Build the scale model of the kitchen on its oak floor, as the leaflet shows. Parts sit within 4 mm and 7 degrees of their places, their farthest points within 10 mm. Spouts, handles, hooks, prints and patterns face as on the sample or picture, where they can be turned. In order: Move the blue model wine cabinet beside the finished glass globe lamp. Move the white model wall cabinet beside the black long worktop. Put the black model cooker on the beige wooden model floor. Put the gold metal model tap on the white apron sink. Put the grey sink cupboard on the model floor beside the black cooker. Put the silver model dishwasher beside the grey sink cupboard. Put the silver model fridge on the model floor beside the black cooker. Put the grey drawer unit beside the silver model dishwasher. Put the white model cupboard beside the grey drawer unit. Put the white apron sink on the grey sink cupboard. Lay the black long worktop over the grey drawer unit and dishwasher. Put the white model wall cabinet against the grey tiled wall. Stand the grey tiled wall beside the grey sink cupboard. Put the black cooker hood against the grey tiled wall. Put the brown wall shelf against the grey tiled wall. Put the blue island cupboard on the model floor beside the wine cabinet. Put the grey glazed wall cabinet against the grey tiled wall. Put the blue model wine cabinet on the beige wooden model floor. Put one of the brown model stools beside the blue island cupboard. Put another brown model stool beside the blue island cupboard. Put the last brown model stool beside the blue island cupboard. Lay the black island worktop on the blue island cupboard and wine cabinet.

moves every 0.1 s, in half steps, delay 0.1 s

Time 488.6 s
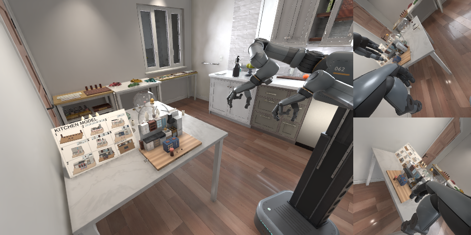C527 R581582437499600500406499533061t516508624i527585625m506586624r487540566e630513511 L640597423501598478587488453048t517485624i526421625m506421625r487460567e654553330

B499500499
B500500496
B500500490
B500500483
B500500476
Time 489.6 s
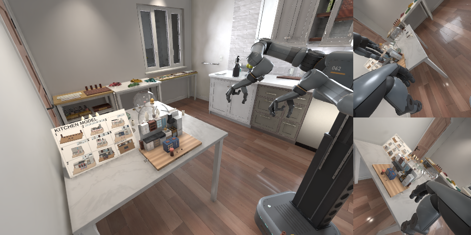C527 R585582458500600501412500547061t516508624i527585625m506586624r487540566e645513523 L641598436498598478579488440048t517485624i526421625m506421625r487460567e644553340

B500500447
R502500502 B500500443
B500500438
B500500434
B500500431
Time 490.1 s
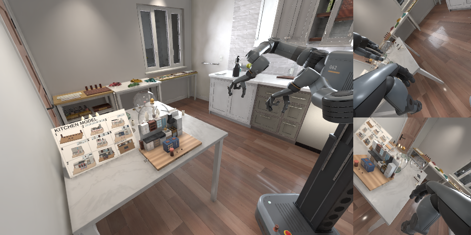C527 R596582487500600501424500565061t516508624i527585625m506586624r487540566e667513537 L646598453493598479564488424048t517485624i526421625m506421625r487460567e629553358

B499500428
L504498500 B499499425
R504498500 L504498500 B500499422
B500499420
B500499418
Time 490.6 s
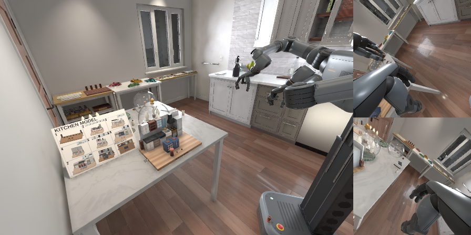C527 R617582516500600501443500582061t516508624i527585625m506586624r487540566e702513547 L657598471488598481543488410048t517485624i526421625m506421625r487460567e615553386

R500500500 B500499416
R500500500500502500500 B499499415
B499499415
B500499414
R502498498 B500499413
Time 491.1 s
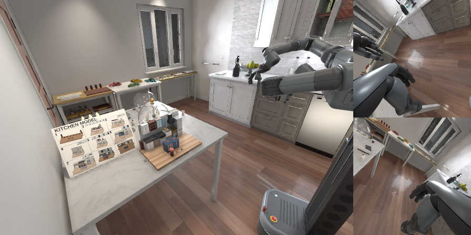C527 R656582547500600500475500597061t516508624i527585625m506586624r487540566e742513547 L678598490483598486509488401048t517485624i526421625m506421625r487460567e610553421

L500500500 B499499415
B499499415
B499499416
B499499418
B499499420
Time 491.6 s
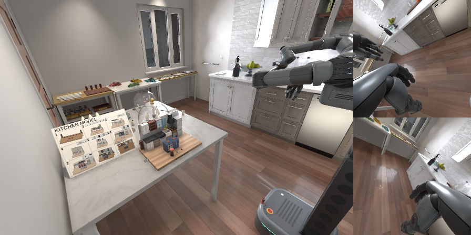C527 R700582561500600500508500600061t516508624i527585625m506586624r487540566e782513534 L702598500479598493477488403048t517485624i526421625m506421625r487460567e616553457

B500499422
B500499424
B499499428
B499499431
B499499434
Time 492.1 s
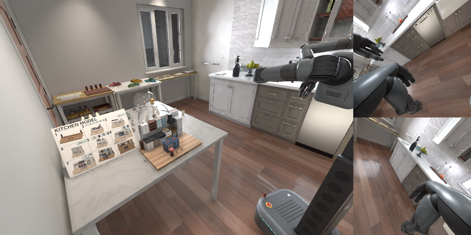C527 R741582561500600500536500593061t516508624i527585625m506586624r487540566e812513511 L726598503478598499451488414048t517485624i526421625m506421625r487460567e631553486

B499499438
B499499442
R498500500 L498500500 B499499446
B499499451
B499499456
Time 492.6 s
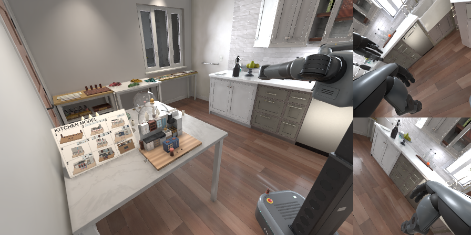C527 R770582554500600500554500584061t516508624i527585625m506586624r487540566e830513488 L743598500478598504434488426048t517485624i526421625m506421625r487460567e648553505

B499499461
R498500500500498500500 B499498466
B499498471
R498498500 L498500500 B500498476
B500498482
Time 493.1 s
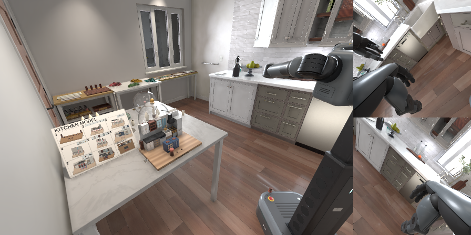C527 R789582545500600500566500575061t516508624i527585625m506586624r487540566e839513471 L755598495479598507423488437048t517485624i526421625m506421625r487460567e661553515

R496500502 L498500502 B499498488
B499498494
hold
hold
hold
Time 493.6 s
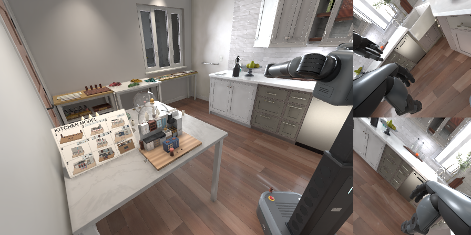C527 R793582543500600500568500573061t516508624i527585625m506586624r487540566e841513467 L757598494479598508421488440048t517485624i526421625m506421625r487460567e665553517

L500500500
hold
hold
B500500500
hold
hold
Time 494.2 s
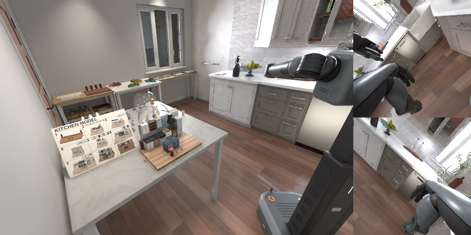C527 R793582543500600500568500573061t516508624i527585625m506586624r487540566e841513467 L757598494479598508421488440048t517485624i526421625m506421625r487460567e665553517

hold
hold
L489518509496498496500
L473538518493498490500
L459556523491498485500
L449568525487496483500
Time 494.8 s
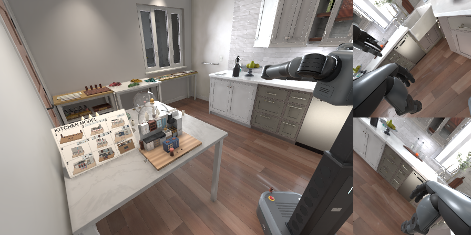C527 R793582543500600500568500573061t516508624i527585625m506586624r487540566e841513466 L754603497484599504421490439048t517485624i526421625m506421625r487460567e659555516

L443580526485494481500
L441586522483494479500e390528443
L439588518483494479500e396520434
L439588514483494479500e407520428
L438590506483496479500e419516427
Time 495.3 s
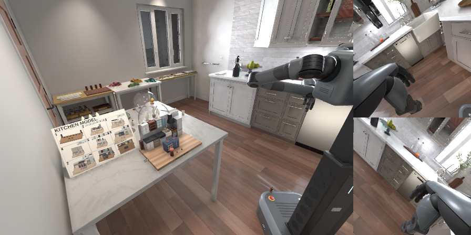C527 R793582543500600500568500573061t516508624i527585625m506586624r487540566e841513467 L740623501501599490423494437048t517485624i526421625m506421625r487460567e630563502

L438590502483496479500e431512430
L438588496483494479500e446512433
L437588490483494479500
L439586486483494479500
L441586482481496479500
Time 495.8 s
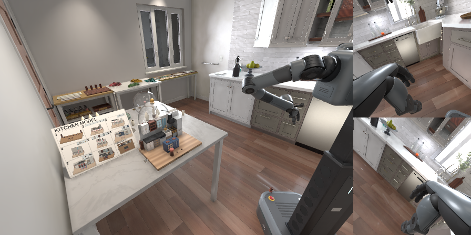C527 R793582543500600500568500573061t516508624i527585625m506586624r487540566e841513467 L722650500523593472426499433048t517485624i526421625m506421625r487460567e613567483

L440586478481496479500
L440584472483494481500
L440582468483494481500
L442580466483496481500
L446576463483496483500
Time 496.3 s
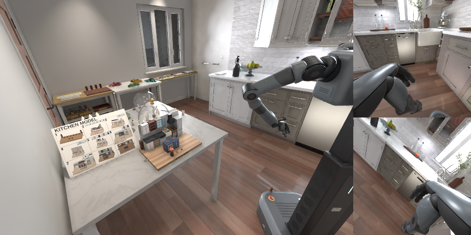C527 R793582543500600500568500573061t516508624i527585625m506586624r487540566e841513467 L706673492541581458429500430048t517485624i526421625m506421625r487460567e610574470

L454568463485496487500
L464552470489498491500
L475536478492498493500
L487518491
hold
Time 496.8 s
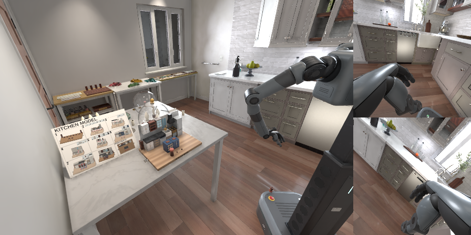C527 R793582543500600500568500573061t516508624i527585625m506586624r487540566e841513467 L697687484550571451430500428048t517485624i526421625m506421625r487460567e613581467

hold
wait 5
R500502500 L498502500
R500506500e500506500 L498506500e500506500
R500512500e500514500 L500512500e500514500
R500518500e500520500 L502518500e500520500
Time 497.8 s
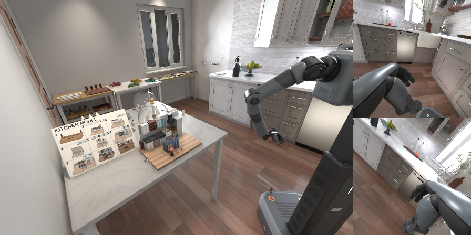C527 R793583543500600500568500573061t516508624i527585625m506586624r487540566e841513467 L696688483551571451431500428048t517485624i526421625m506421625r487460567e613582467

R500524500e500526500 L500524500e500526500
R500532500e500532500 L500530500e500532500
R500538500e500536500 L500536500e500538500
R500542500e500540500 L500544500e502544500
R500546500e500544500 L500548500e504548502
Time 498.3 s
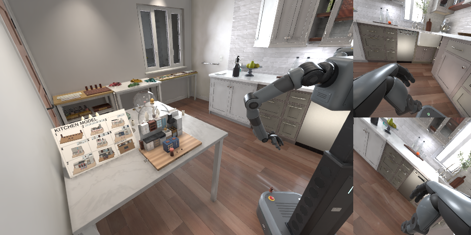C527 R793591543500600500568500573061t516508624i527585625m506586624r487540566e841521467 L696696484551571451431500428048t517485624i526421625m506421625r487460567e613589467

R500550500e500544502 L500550500e506548502
R500544500e500540500 L500544500e504544500
R500542500e500540500 L500540500e502542500
R500540498e500540500 L500540500e500540500
R500540498e500540500 L500540500e500540500
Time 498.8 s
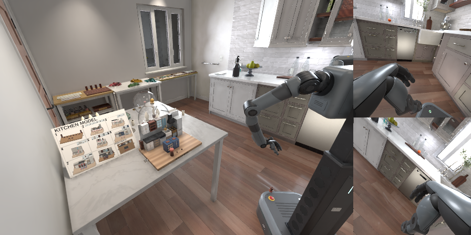C527 R793603543500600500568500573061t516508624i527585625m506586624r487540566e841533467 L696709484551571451431500428048t517485624i526421625m506421625r487460567e614602467

R500536500e500538500 L500536500e498538500
R500538500e500540500 L500538500e500538500
R500538500e500538500 L500538500e500538500
R500536500e500538500 L500536500e500538500
R500536500e500538500 L500536500e498538500
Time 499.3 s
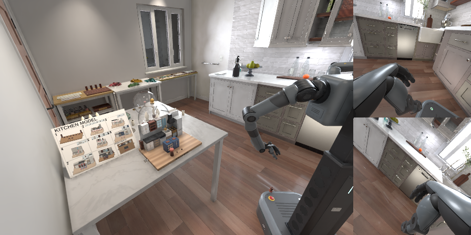C527 R793614543500600500568500573061t516508624i527585625m506586624r487540566e841543467 L697720483551571451431500428048t517485624i526421625m506421625r487460567e615613467

R500540500e500540500 L500540500e500542500
R500540500e500540500 L500540500e500542500
R500538500e500540500 L500538500e500540500
R500538500e500540500 L500538500e500540500
R500538500e500540500 L500538500e500540500
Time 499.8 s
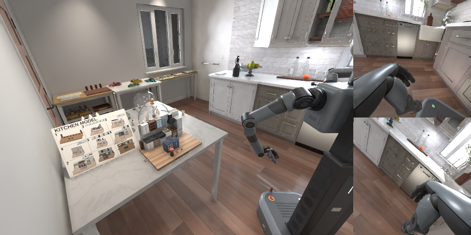C527 R793625543500600500568500573061t516508624i527585625m506586624r487540566e841554467 L697730484551571451431500428048t517485624i526421625m506421625r487460567e614623467

R500538500e500538500 L500538500e500540500
R500538500e500538500 L500538500e500538500
R500540500e500538500 L500540498e500538500
R500540498e500540500 L500540498e500540500
R500538498e500540500 L500538500e500540500
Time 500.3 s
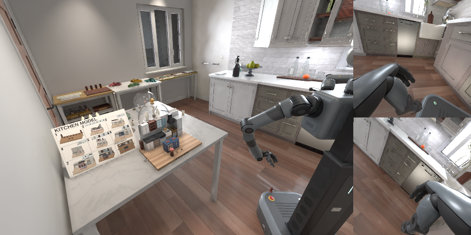C527 R793635543500600500568500573061t516508624i527585625m506586624r487540566e841565467 L697740484551571451431500428048t517485624i526421625m506421625r487460567e614634467

R500538500e500538500 L500536500e500538500
R500538500e500538500 L500538500e500538500
R500538500e500538500 L500538500e500538500
R500536500e500538500 L500538500e500538500
R500538500e500538500 L500540500e502540502
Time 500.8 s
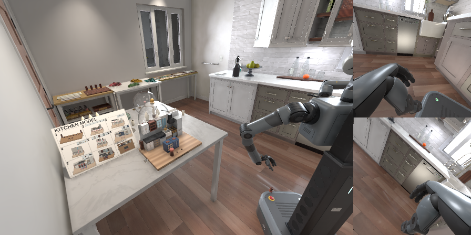C527 R793646543500600500568500573061t516508624i527585625m506586624r487540566e841576467 L697752483551571451431500428048t517485624i526421625m506421625r487460567e614645467

R500540500e500538500 L500538500e500540500
R500540500e500540500 L500538500e500540500
R500536500e500538500 L498538500e498538500
R500540500e500540500 L500540500e500542500
R500540500e500542500 L500540500e500542500
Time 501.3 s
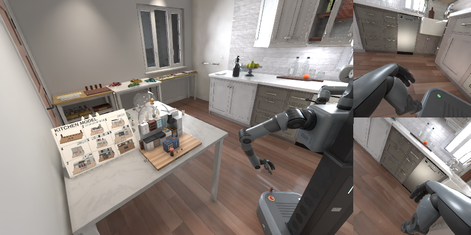C527 R793657543500600500568500573061t516508624i527585625m506586624r487540566e841586467 L696762483551571451431500428048t517485624i526421625m506421625r487460567e614656467

R500542500e500542500 L500542500e502542500
R500538500e500538500 L500538500e500538500
R500538500e500538500 L500538500e500538500
R500536500e500538500 L500536500e498538500
R500540500e500540500 L500538500e500540500
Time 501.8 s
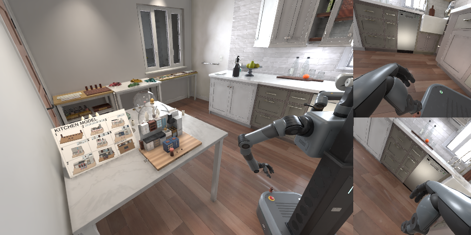C527 R793668543500600500568500573061t516508624i527585625m506586624r487540566e841598467 L696773484551571451431500428048t517485624i526421625m506421625r487460567e614667467

R500540500e500540500 L500540500e500540500
R500538500e500540498 L500538500e500540500
R500534498e500538498 L500534500e496536500
R500528498e500536496 L500528500e494532500
R500520500e500528498 L500522500e496526500
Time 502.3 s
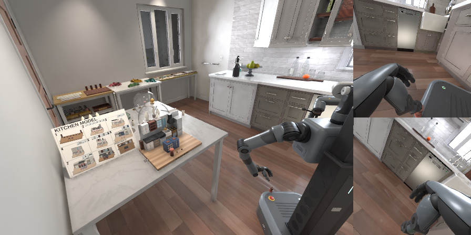C527 R793679543500600500568500573061t516508624i527585625m506586624r487540566e841608467 L696784484551571451431500428048t517485624i526421625m506421625r487460567e614677467

R500514500e500518500 L500516500e500518500
R500510500 L500510500e502510502
Le502504502
hold
hold
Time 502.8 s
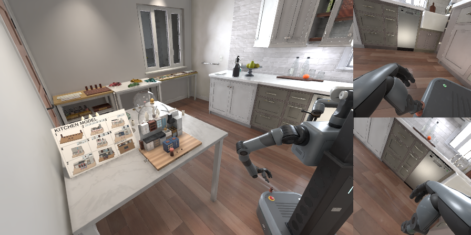C527 R793682543500600500568500573061t516508624i527585625m506586624r487540566e841613467 L696787484551571451431500428048t517485624i526421625m506421625r487460567e613681467

hold
L504522496
R500500500 L505546492
L507558488
L507560490
L507550492500500500500
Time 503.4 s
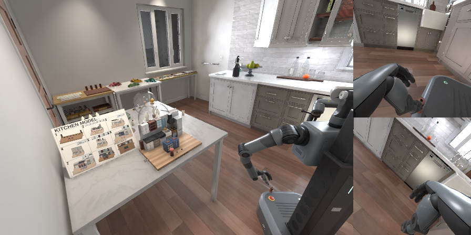C527 R793682543500600500568500573061t516508624i527585625m506586624r487540566e841613467 L698795482551571451430500428048t517485624i526421625m506421625r487460567e619687466

L506536494
L502522496500500500500
L502512498
hold
hold
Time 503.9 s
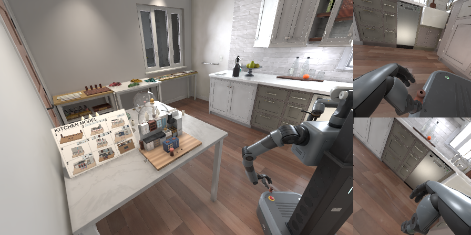C527 R793682543500600500568500573061t516508624i527585625m506586624r487540566e841613467 L699804481551570451430500428048t517485624i526421625m506421625r487460567e626693465

L498500500
hold
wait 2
L504506496
L509512491
L513518487
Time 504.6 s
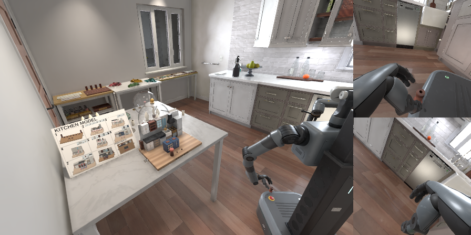C527 R793682543500600500568500573061t516508624i527585625m506586624r487540566e841613467 L700805480551571451430500428048t517485624i526421625m506421625r487460567e626694465

L515520485
L511518487
L507514492
L504508496
L504504498
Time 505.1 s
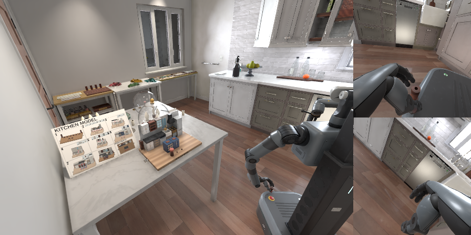C527 R793682543500600500568500573061t516508624i527585625m506586624r487540566e841613467 L702810477551570451430500428048t517485624i526421625m506421625r487460567e631698463

hold
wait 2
Lt500493500i500505500m500505500
hold
Lt500493500i500505500m500505500
Lt500495500i500505500m500505500
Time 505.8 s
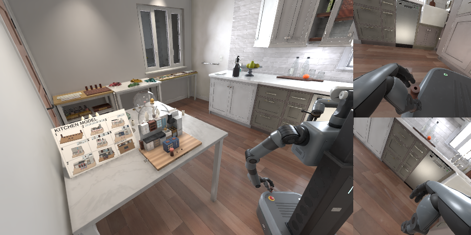C527 R793682543500600500568500573061t516508624i527585625m506586624r487540566e841613467 L703810477551571451430500428040t517481624i526424625m506424625r487460567e631698463

Lt500496500i500505500m500505500
Lt500496500i500505500m500505500
Lt500495500i500505500m500505500
Lt500495500i500505500m500505500
Lt500495500i500505500m500505500
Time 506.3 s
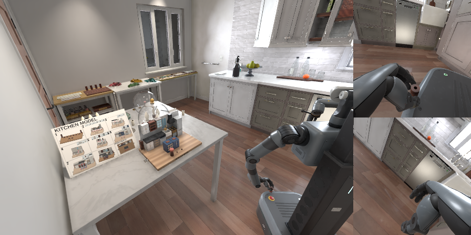C527 R793682543500600500568500573061t516508624i527585625m506586624r487540566e841613467 L703810477551571451430500428026t517474624i525432625m506432625r487460567e631698463

Lt500495500i500505500m500505500
Lt500500499i500499500m500505500
Li500499500m500505500
Lt500497500i500502500m500501500
Lt501491499i500505499m500501499r500500499
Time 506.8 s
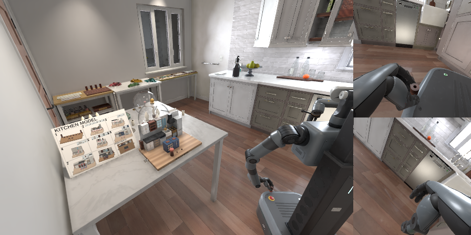C527 R793682543500600500568500573061t516508624i527585625m506586624r487540566e841613467 L703810477551571451430500428019t516471624i525434625m506438625r487460567e631698463

Lt501486497i499507498m500503498r500500497
hold
Lm500505498r500500497
Li499507499m500506498r500500497
Lr500500497
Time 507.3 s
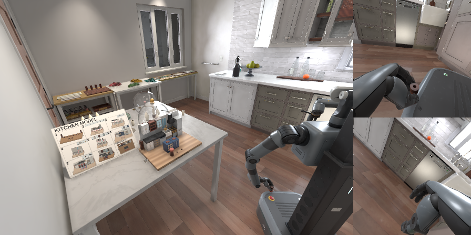C527 R793682543500600500568500573061t516508624i527585625m506586624r487540566e841613467 L703810477551571451430500428015t516469624i525435625m506438625r487460564e631698463

Lt502488497i499508498r500500497
Lr500500497
L500496498t502487496
L502488496r500499498
L502476494t502486496r500499498
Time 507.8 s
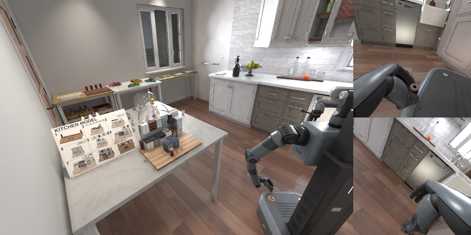C527 R793682543500600500568500573061t516508624i527585625m506586624r487540566e841613467 L703810477551571451430500428015t516469624i525436625m506439625r487460559e631698463

L503462492m500506497
L503458492r500499499
L504464494t503485495i499508497
L504476494t503484495r500499499
L502486496
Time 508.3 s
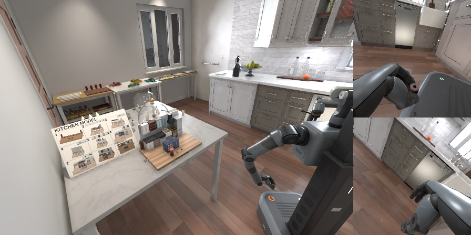C527 R793682543500600500568500573061t516508624i527585625m506586624r487540566e841613467 L704801475551571451430500428015t516469624i525436625m506439624r487458557e623692462

Li499509498
L500498500
hold
hold
hold
